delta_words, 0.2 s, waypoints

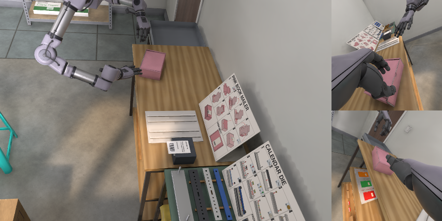R -77 1126 1236, 15 97 21, 56 -26 79, 28, tips 56 104 74, 30 143 97, 5 150 106, -20 145 98, -44 122 86. L -23 1066 1597, -4 97 -22, -47 18 86, 42, tips 15 -19 124, 23 -75 126, 5 -75 125, -11 -40 66, -27 -38 60. Base. Camera 2039, 10 73 67, 99 -14 0

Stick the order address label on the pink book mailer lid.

R left 1 away 1 tipaway 0 close 1t500500500i500499500m500503496r500501499l500500500 L away 1 tipaway 0 open 1t500501500i500500499m500500500r500500500l500500500 B515443546
